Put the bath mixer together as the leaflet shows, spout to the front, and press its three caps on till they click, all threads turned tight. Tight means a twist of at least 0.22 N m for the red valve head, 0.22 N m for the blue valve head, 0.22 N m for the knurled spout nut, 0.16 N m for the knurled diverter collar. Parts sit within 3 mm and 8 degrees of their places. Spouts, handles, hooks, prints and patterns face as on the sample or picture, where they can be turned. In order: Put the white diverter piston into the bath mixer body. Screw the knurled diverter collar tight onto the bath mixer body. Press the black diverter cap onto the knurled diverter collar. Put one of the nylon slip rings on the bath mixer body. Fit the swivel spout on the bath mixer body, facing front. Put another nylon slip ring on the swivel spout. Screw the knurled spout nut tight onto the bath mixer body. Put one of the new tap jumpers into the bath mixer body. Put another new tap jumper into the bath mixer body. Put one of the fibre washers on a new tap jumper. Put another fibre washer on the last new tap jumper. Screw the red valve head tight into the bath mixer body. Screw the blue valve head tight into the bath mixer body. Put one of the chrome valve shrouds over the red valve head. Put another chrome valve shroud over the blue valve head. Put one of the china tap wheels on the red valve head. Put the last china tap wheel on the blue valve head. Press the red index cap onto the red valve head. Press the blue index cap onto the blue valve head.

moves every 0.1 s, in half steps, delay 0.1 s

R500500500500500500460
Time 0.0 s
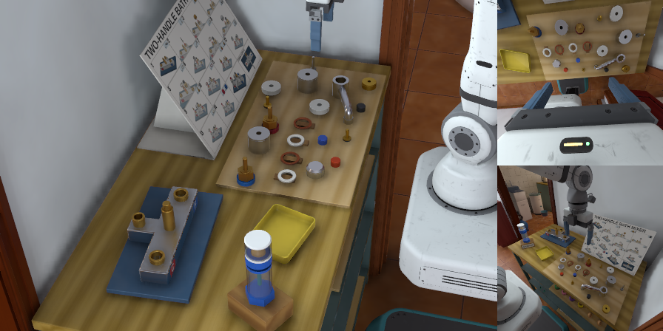C540 R531732628500600499528500596110e601649572

R499510513500500500460
R501526532500500500460
R499546559500500500460
R500562580500500500460
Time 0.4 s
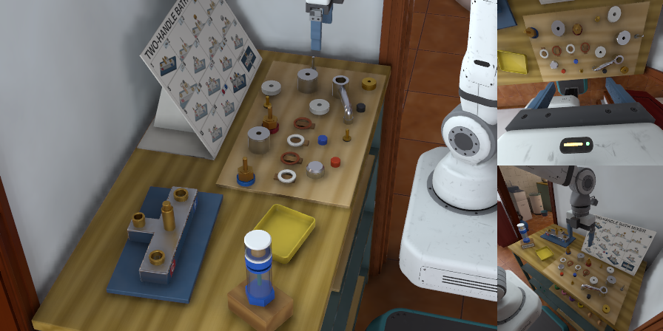C540 R531736632500600499528501596094e599649574

R500572591502500501460
R500576596502500501460
R500576596503500499460
R499576598501500498460
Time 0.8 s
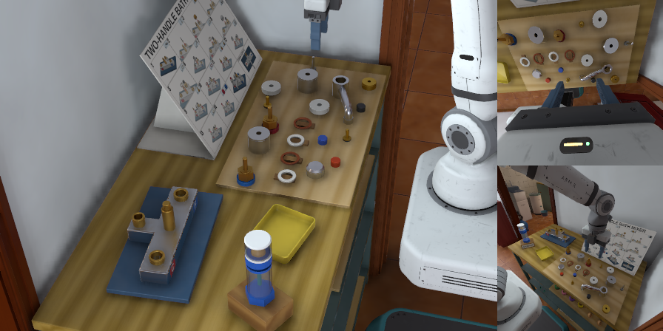C540 R531751651500600500528501596058e588651586

R500578596500500500468
R502578597
R502576597
R499574598
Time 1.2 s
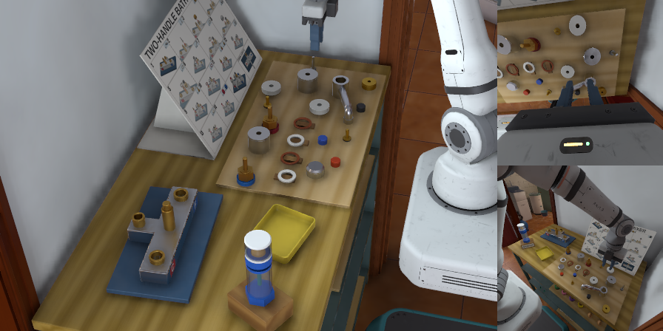C540 R531767671500600499528501596023e578658604

R498574595
R499574593
R500564580
R500548562
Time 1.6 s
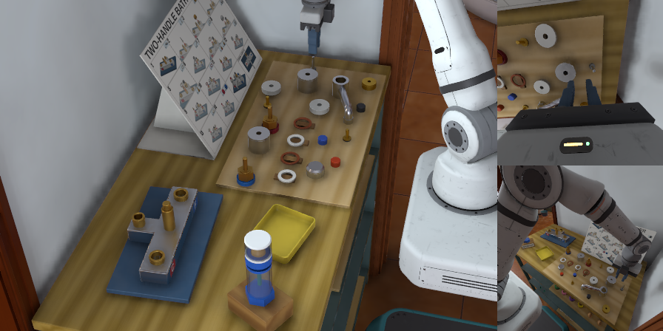C540 R531782690500600499528501596022e572670622

R500528537
R500512516
hold
hold
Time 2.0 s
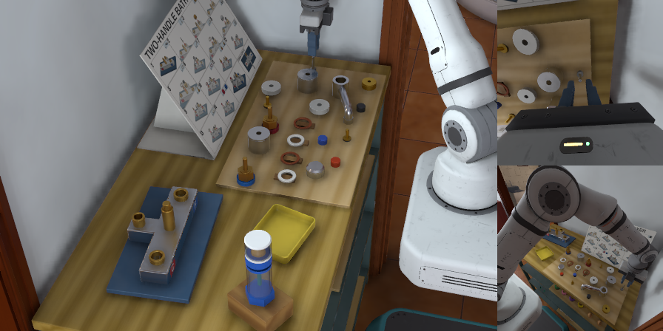C540 R531787697500600499528501596022e569677630

hold
R500498500
hold
R500496500
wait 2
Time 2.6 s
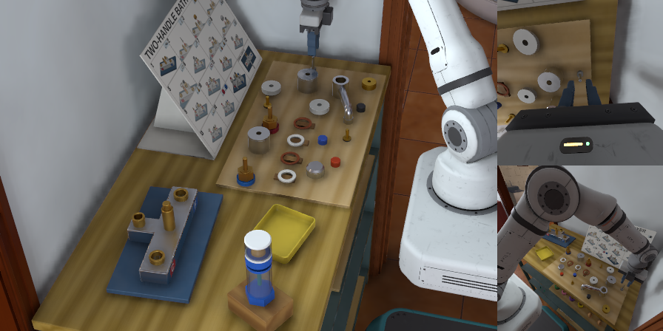C540 R531787697500600500528500596022e570676630

hold
R498524499
R498548499
R498558499
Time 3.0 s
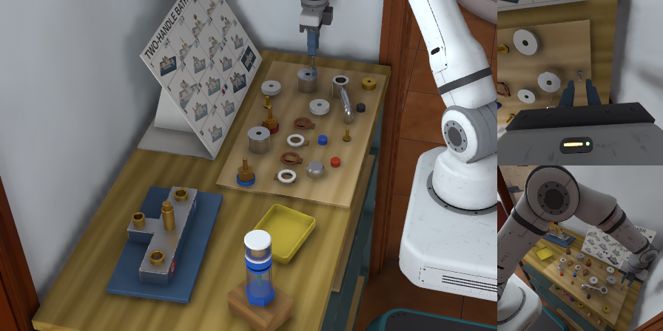C540 R531788697500600500528500596022e569677630

R499548502
R500528500
hold
hold
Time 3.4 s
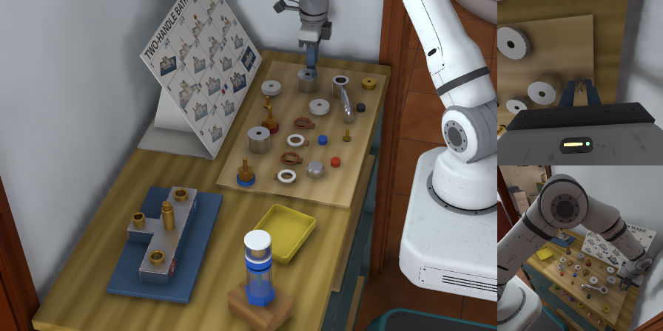C540 R531798697500600500528500596022e567681634

hold
R500500500500502500478
hold
R500500500500500500500
hold
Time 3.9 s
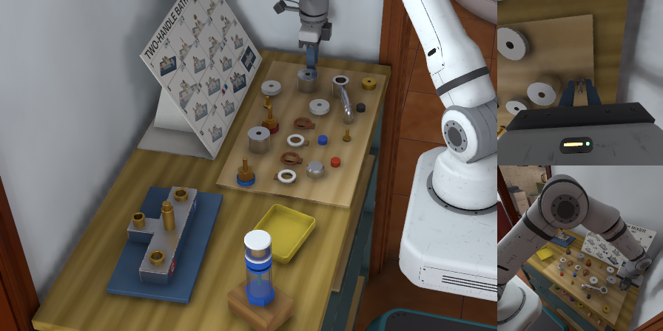C540 R531798697500600500528500596022e567681634

hold
hold
hold
hold
R501484498
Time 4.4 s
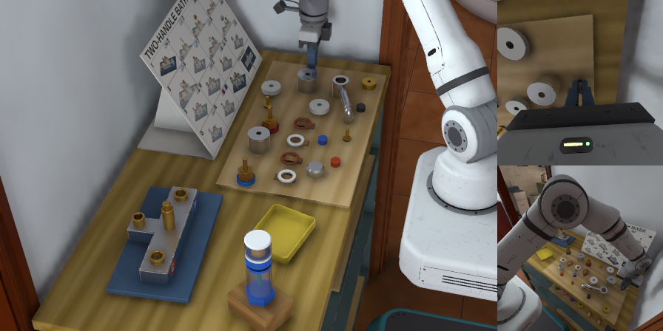C540 R531798697500600500528500596006e567681634

R499458497
R492430486
R478412465
R460418439
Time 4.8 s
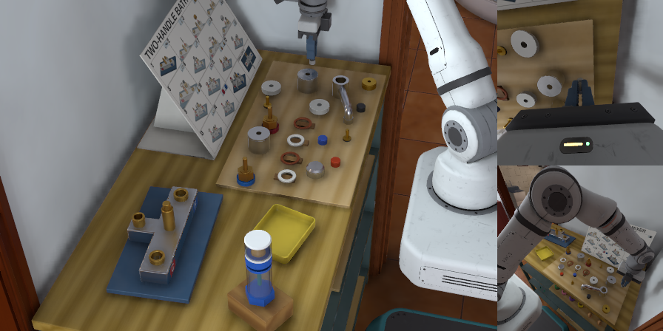C540 R529788695500600500528500596006e568678630

R443442416
R434468404
R431484398
R430488395
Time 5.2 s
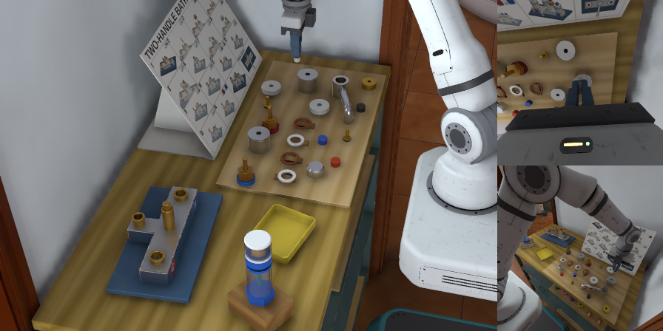C540 R518778678500600500528500596006e567669618

R430490395
R430492395
R432492396
R432490396
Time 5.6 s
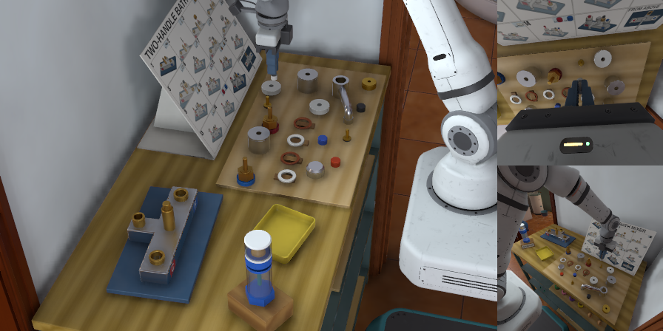C540 R503776656500600500528500596006e563665607

R432490396
R430490395
R431490398
R431490398
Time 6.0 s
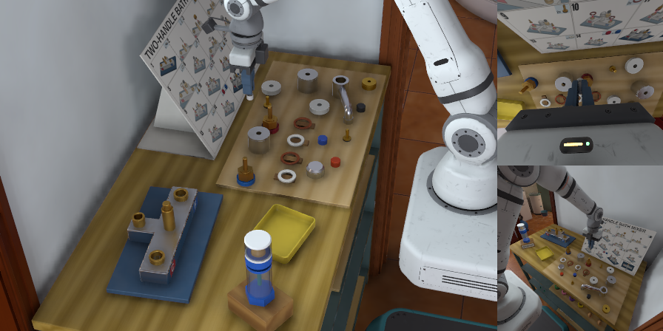C540 R489774634501600500528500596006e558664597

R432490396
R430490395
R430490395
R432492396
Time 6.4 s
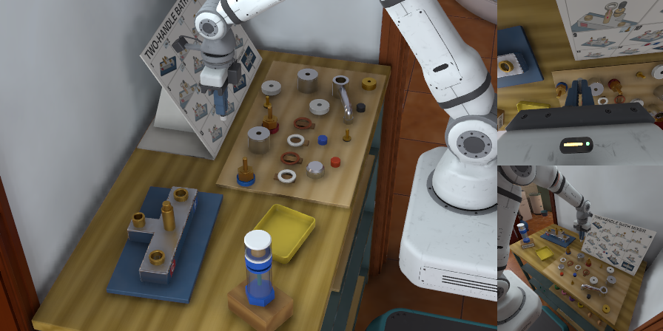C540 R475772613501600500528500596006e552665588

R432490396
R432490396
R431490398499500502500
R432492396
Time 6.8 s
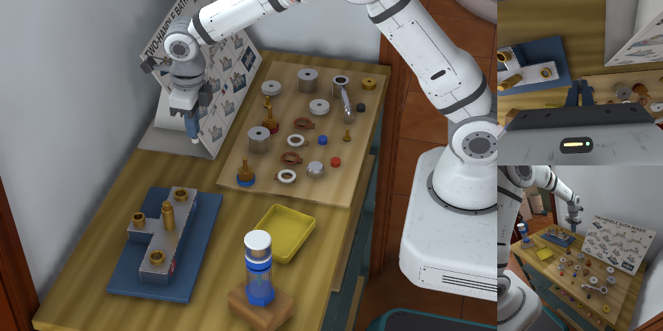C540 R461770591501600500528500596006e544669580

R432490396
R432494396
R431502398
R432518399
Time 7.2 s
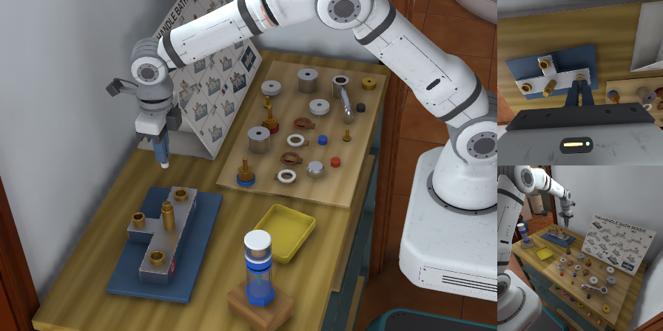C540 R447768570500600500528500596006e535676571

R437536404
R448546421
R464548446
R481534472
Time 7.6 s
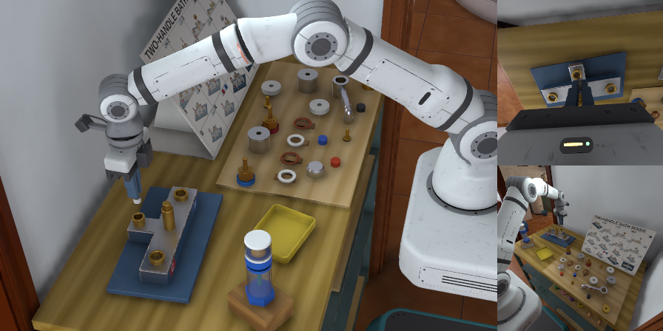C540 R434776552501600500528499596006e524689562

R494516490
R498502499
hold
hold
R510510508
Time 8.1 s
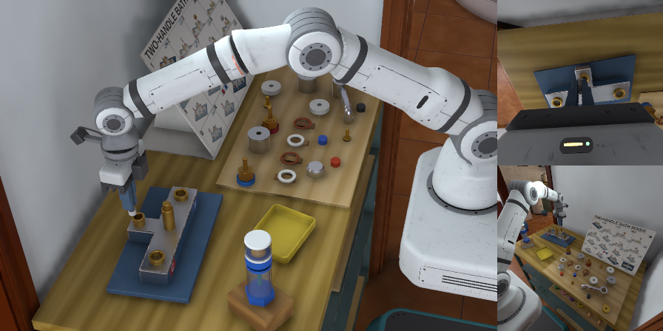C540 R433779550500600500528500596006e521693560

R516522513
R514532512
R504534505
R500530500
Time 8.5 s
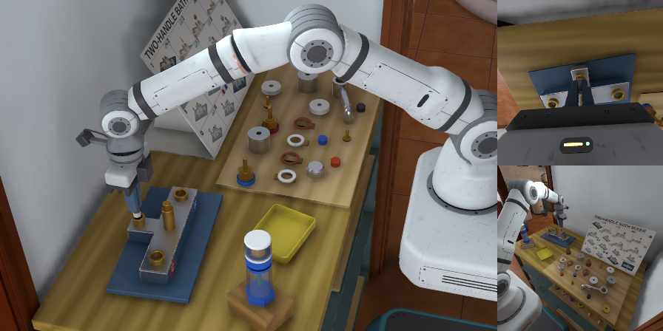C540 R435783552500600500528500596006e522692561

R500526500
R500526500
R500526500
hold
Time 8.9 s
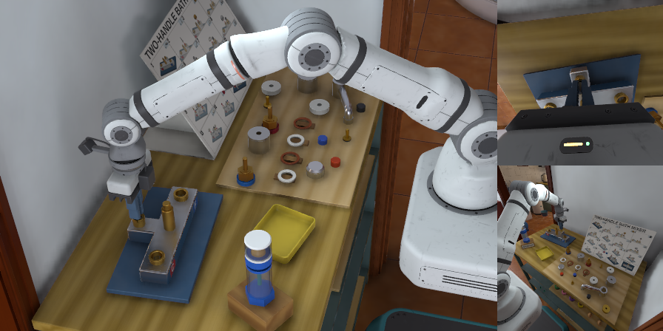C540 R435788551500600500528500596006e520694561

hold
R500510500
R500504500500500500514
hold
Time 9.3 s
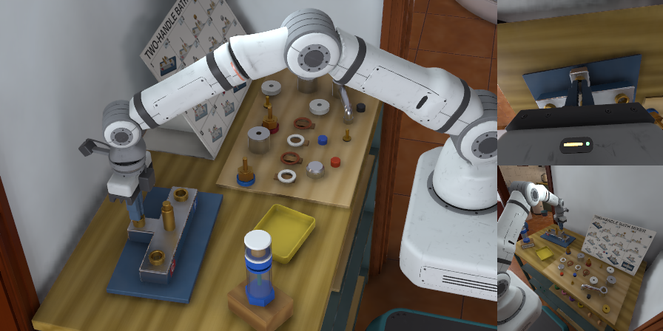C540 R435788551500600500528500596006e520694561

hold
R501502503
R502498505
R501476503
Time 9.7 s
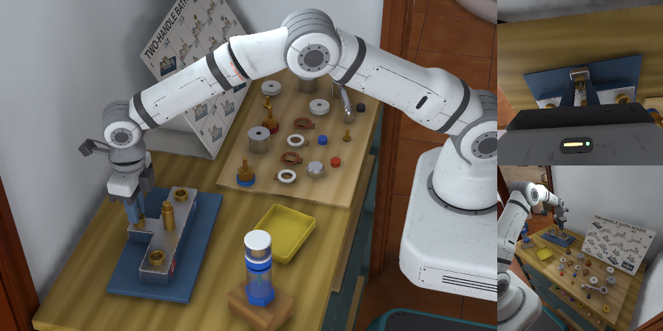C540 R435788551500600500528500596020e520694561

R504446502500498500529
R514416512500490500500
R530406528500480500500
R553426552500474500500
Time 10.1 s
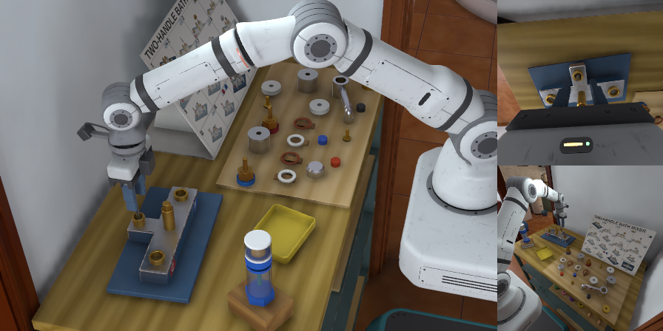C540 R437776553500600500524500597042e523689562

R574458573500470500500
R585488586501470498500
R589500588501470498500
R590506586501470498500
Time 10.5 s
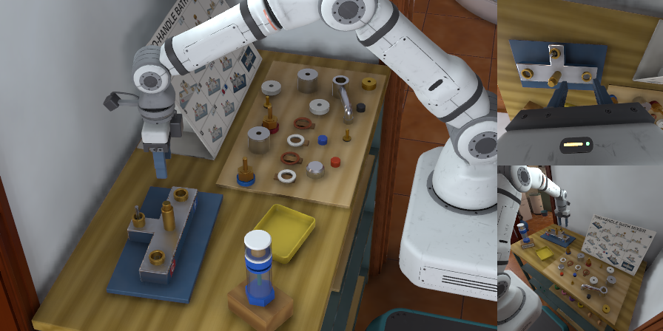C540 R452769568500600500503500600049e536675568

R590504586500470500500
R590504586500470500500
R590506586501470498500
R589506588501470498500
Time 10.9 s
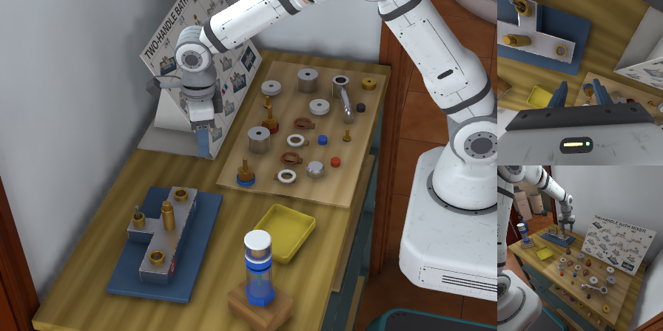C540 R470770586500600499481501598049e549665576

R589506588501470498500
R589504588503470499500
R587504587503470499500
R589506588501470498500
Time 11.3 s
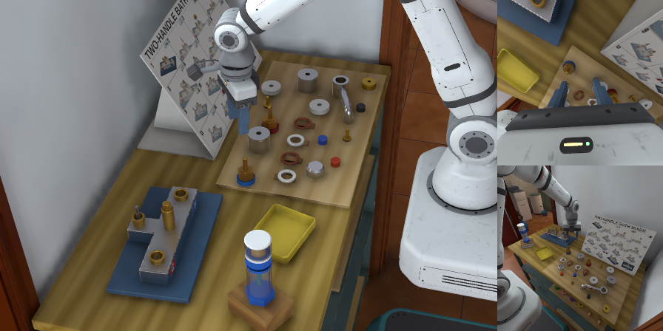C540 R488771604500600500461500592049e560660582

R589506588500470500500
R590506586500470500500
R588504585501470498500
R589506588501468498500
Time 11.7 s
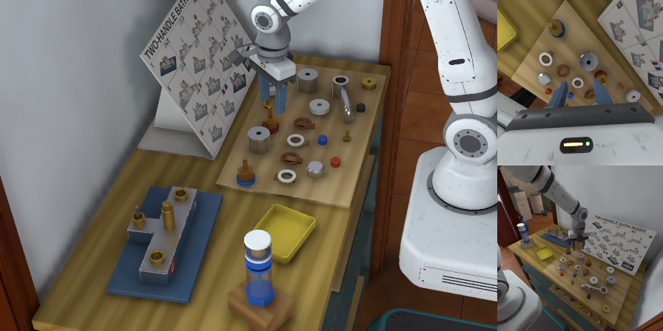C540 R507772622499600499442500581049e570656587

R588506589503468499500
R589504588503470499500
R589504588501470498500
R589506588501470498500
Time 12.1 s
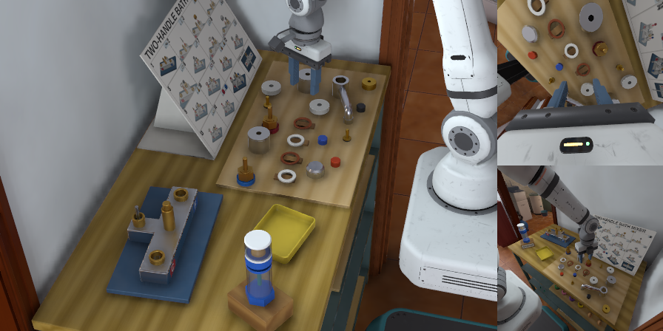C540 R525773640500600500426500567049e578655591

R588506589501470498500
R588508589501470498500
R586514588501470498500
R585530586501470498500
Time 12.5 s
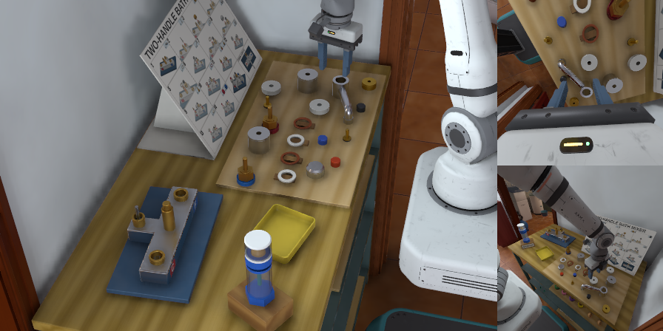C540 R543775657500600499413500549049e583655598

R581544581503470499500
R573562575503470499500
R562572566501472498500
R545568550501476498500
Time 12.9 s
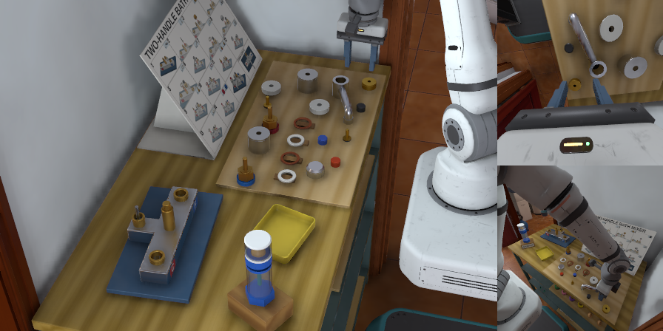C540 R559785673500600500405500530049e585660611

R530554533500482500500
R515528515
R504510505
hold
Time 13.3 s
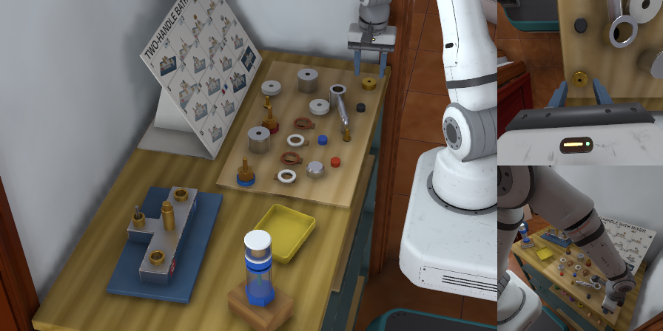C540 R565794679500600499402500520049e585665621

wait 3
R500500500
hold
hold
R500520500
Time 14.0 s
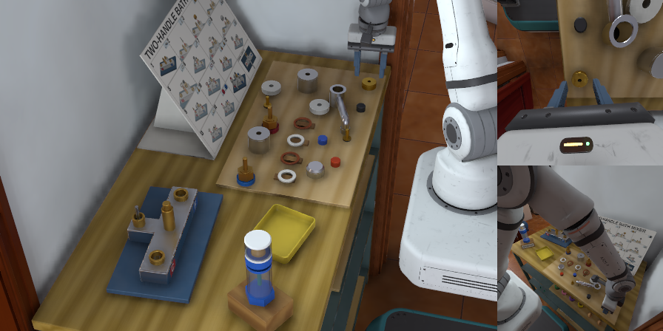C540 R565794679500600499402500520049e585665621

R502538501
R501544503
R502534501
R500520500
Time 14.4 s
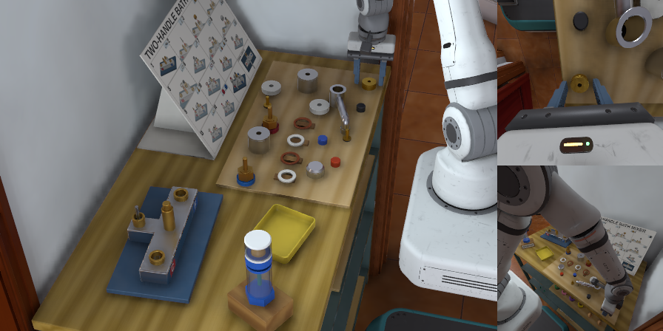C540 R565801679500600499402500520049e584668625

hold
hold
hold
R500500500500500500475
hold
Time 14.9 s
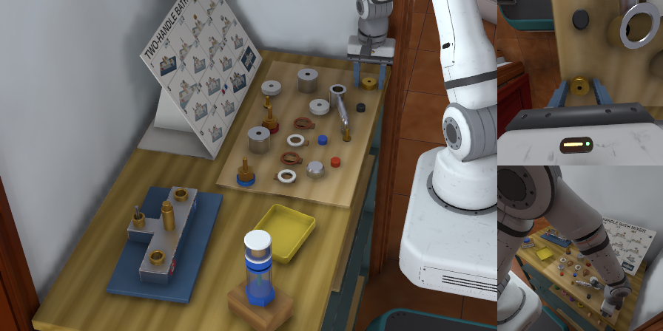C540 R565803679500600499402500520049e584669627

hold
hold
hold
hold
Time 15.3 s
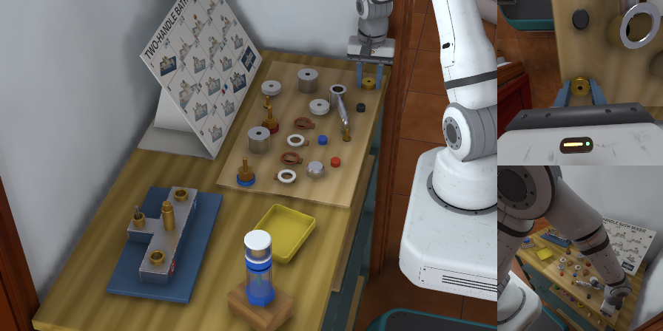C540 R565803679500600499402500520035e583669627

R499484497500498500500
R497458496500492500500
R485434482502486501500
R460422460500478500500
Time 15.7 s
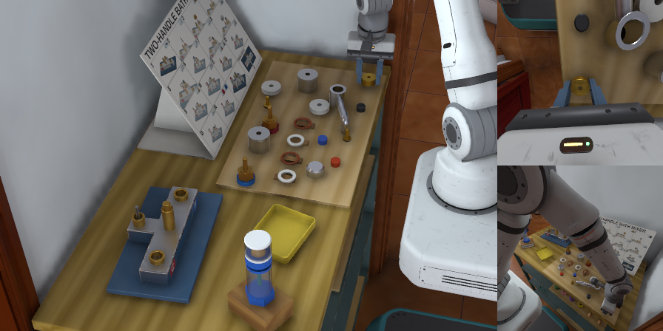C540 R565798679500600500401500516035e584668624

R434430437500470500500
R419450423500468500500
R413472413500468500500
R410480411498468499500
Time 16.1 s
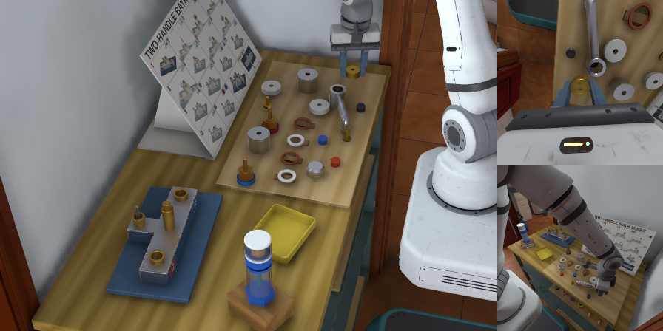C540 R551785665500600501400500496035e583660610

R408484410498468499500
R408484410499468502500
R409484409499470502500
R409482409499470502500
